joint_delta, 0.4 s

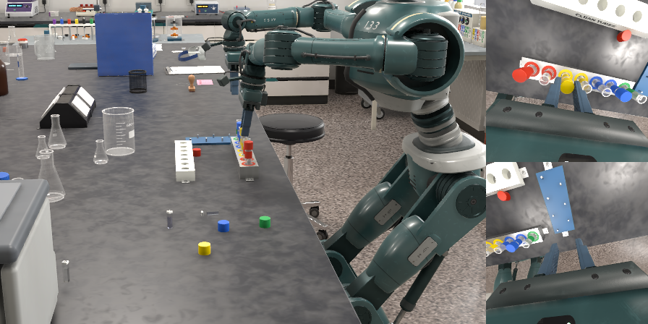R joints 100 83 -101 100 -89 90 -162, 400 -462 163, -1 0 -100, 0 -100 0, 33. L joints 91 -17 -102 73 86 -78 91, 397 -177 106, 15 -2 -99, 0 -100 2, 24. Torso joints 297. Base. Camera 600 1770 613, -10 -95 -29, -99 10 0

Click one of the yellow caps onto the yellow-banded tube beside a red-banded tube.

L487499489497490511502490 B500500500
